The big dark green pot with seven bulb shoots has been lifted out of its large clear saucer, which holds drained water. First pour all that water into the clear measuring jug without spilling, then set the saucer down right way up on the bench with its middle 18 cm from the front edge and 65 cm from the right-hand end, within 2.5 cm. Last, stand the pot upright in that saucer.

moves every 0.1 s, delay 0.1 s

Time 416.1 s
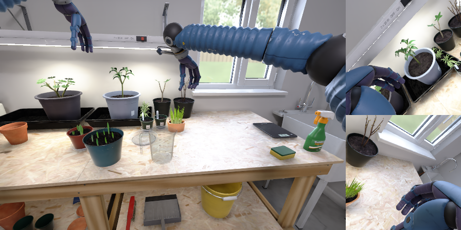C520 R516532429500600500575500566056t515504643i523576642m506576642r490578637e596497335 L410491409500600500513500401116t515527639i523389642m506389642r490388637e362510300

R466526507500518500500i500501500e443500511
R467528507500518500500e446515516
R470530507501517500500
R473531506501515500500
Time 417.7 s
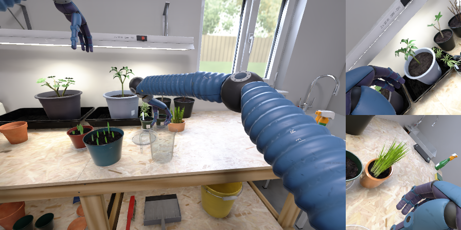C521 R480585437501600500598499519056t515506644i523577642m506577642r490578637e548519348 L407491409500600500513500401116t515527639i523389642m506389642r490388637e359510299

R501503499
hold
R501499499
hold
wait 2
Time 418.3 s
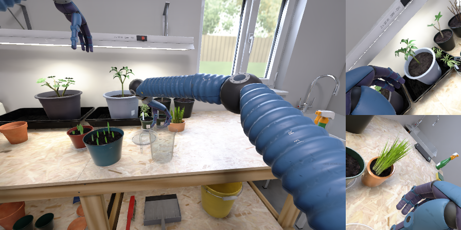C521 R480586437501600500598499519056t515506644i523577642m506577642r490578637e548520349 L407491409500600500513500401116t515527639i523389642m506389642r490388637e359510299

hold
R502496498
hold
R502497498
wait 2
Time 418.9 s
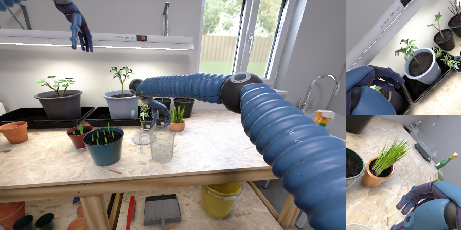C521 R480585436501600500598499519056t515506644i523577642m506577642r490578637e548520349 L407491409500600500513500401116t515527639i523389642m506389642r490388637e359510299

R501501499t500501500i500499500m500499500r500499500
R500505500500501501500t500504500i500495500m500496500r500495500
R499511500t500505500m500495500
R498517501t499505500i500495500m500495500r500495500
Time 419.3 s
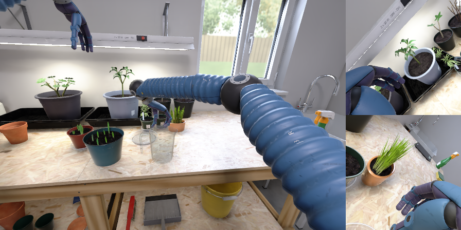C521 R480587437500600500598500518050t515509644i523574642m506575642r490575638e548520349 L407491409500600500513500401116t515527639i523389642m506389642r490388637e359510299

R497521502t499505500i500495500m500495500r500495500
R496522502t499505500i500495500m500495500r500495500
R496521501t500505500i500495500m500495500r500495500
R497519499t500505500i500495500m500495500r500495500
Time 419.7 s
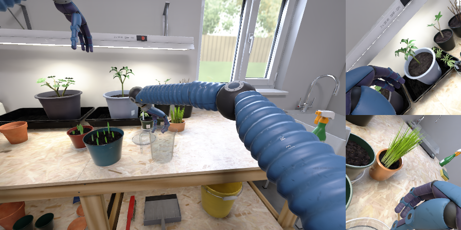C521 R478597438500600500598500518036t515516644i523568642m506568642r490569637e546526350 L407491409500600500513500401116t515527639i523389642m506389642r490388637e359509299

R498514499t500505500i500495500m500495500r500495500
R498511498t500505500i500495500m500495500r500495500
R499507498t500505500i500495500m500495500r500495500
R500503499t500505500i500495500m500495500r500495500
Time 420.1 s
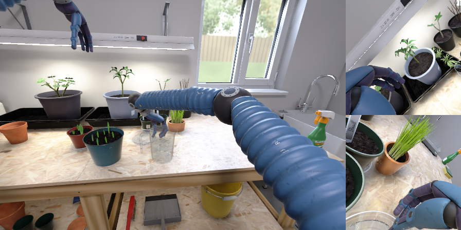C521 R476604438500600500598500518022t515523644i523561642m506561642r490562637e545530351 L407491409500600500513500401116t515527639i523389642m506389642r490388637e359509299

R500500499t500505500i500494500m500495500r500495500
Rt500505500i500494500m500495500r500495500
Rt500504500i500494500m500495500r500495500
Rt500504500i500494500m500495500r500495500
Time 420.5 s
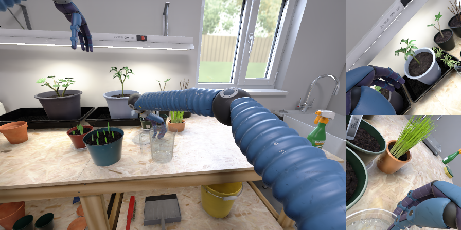C521 R476605438500600500598500518011t515528644i523554643m506555642r490556638e544531351 L407491409500600500513500401116t515527639i523389642m506389642r490388637e359509299

Rt500504499i500494500m500495500r500495500
Ri500494500m500495500r500495500
Rt500504499i500494499m500495500r500495500
Rt500499500i500499499m500495500r500495500
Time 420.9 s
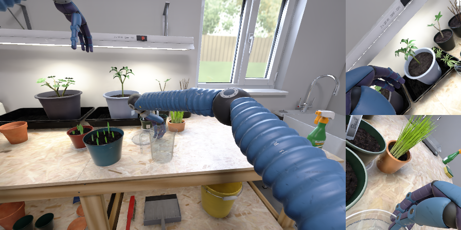C521 R476605438500600500598500518001t515532644i524548643m506549643r490549638e544531351 L407491409500600500513500401116t515527639i523389642m506389642r490388637e359509299

Rt500507500i499495498m500498499r500494500
Rt501521498i497488495m500495497r500494500
Rt503536494i495482491m500492495r500495498
Rt503539492i494481490m500491495r500494497
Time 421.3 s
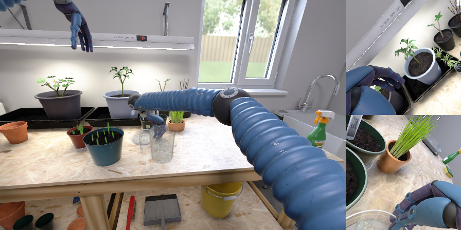C521 R476605438500600500598500518000t514533644i524546643m506548642r489545639e544531351 L407491409500600500513500401116t515527639i523389642m506389642r490388637e359509299

R502498499r501493496
R502497498500500501500r501494497
R502496497500500502500t503539491m499491495e497501500
R503494497501500502500i490484491
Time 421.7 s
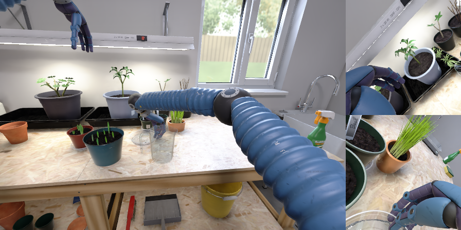C521 R476604437498600500598502518000t515534644i528544642m507547642r490545638e545530351 L407491409500600500513500401116t515527639i523389642m506389642r490388637e360510299

R503490496501500502500
R503488494500500503500
R504484493500499503500i492481490
R505481493500499503500
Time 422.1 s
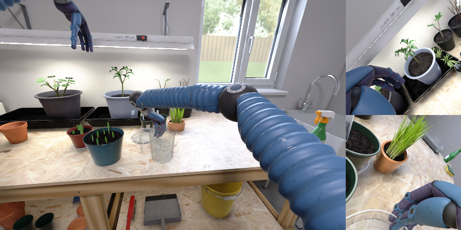C521 R477601436496600500598504518000t515534644i526546643m507547642r490545638e548527351 L407490409500600500513500401116t515527639i523389642m506389642r490388637e360509299

R505477493500498503500
R506474493500496502500
R506469492500494501500i497477488
R506467492500493501500
